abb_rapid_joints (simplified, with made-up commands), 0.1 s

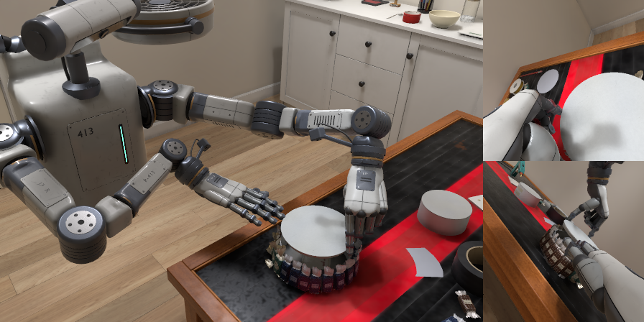R joints 73 -6 -90 111 16 -93 82, 366 191 786, 33 15 -93, 83 43 37, 29, tips 55 104 75, 27 143 97, 5 154 102, -17 145 97, -40 123 85. L joints 81 39 -44 43 84 -88 -51, 578 293 847, 0 0 -100, -63 77 -1, 58, tips 13 4 124, 15 -94 127, 6 -44 74, -10 -40 66, -20 -36 58. Torso joints 380. Camera 932 -272 1423, -65 53 -54, 63 78 0
T_ROB_R: MoveAbsJ [73.0,-5.7,-90.4,110.6,16.0,-92.7,82.2], v10, fine, tool0;
T_ROB_R: g_MoveTo 29.4;
T_ROB_R: Set_thumb [55.3,103.8,74.8];
T_ROB_R: Set_index [26.8,142.9,97.0];
T_ROB_R: Set_middle [4.7,153.6,101.7];
T_ROB_R: Set_ring [-17.2,144.7,97.3];
T_ROB_R: Set_little [-40.0,122.9,85.4];
T_ROB_L: MoveAbsJ [81.1,39.0,-44.2,43.1,84.3,-87.8,-51.3], v10, fine, tool0;
T_ROB_L: g_MoveTo 58.0;
T_ROB_L: Set_thumb [13.3,4.2,123.9];
T_ROB_L: Set_index [14.7,-94.0,127.0];
T_ROB_L: Set_middle [6.1,-43.7,74.2];
T_ROB_L: Set_ring [-9.6,-40.1,65.6];
T_ROB_L: Set_little [-20.2,-35.9,57.6];
Set_torso [380.5];

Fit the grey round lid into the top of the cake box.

T_ROB_R: MoveAbsJ [72.4,-5.4,-91.2,109.9,15.3,-91.9,82.4], v60, fine, tool0;
T_ROB_R: g_MoveTo 30.2;
T_ROB_R: Set_thumb [55.7,103.9,74.3];
T_ROB_R: Set_index [26.8,142.6,97.4];
T_ROB_R: Set_middle [5.0,155.2,99.8];
T_ROB_R: Set_ring [-17.1,144.7,97.3];
T_ROB_R: Set_little [-39.6,122.8,85.4];
T_ROB_L: MoveAbsJ [79.9,39.2,-43.9,43.6,84.4,-87.1,-51.4], v60, fine, tool0;
T_ROB_L: g_MoveTo 56.6;
T_ROB_L: Set_thumb [15.2,3.0,124.8];
T_ROB_L: Set_index [15.5,-92.9,127.1];
T_ROB_L: Set_middle [6.0,-43.8,74.6];
T_ROB_L: Set_ring [-9.7,-40.2,65.7];
T_ROB_L: Set_little [-19.8,-35.8,57.6];
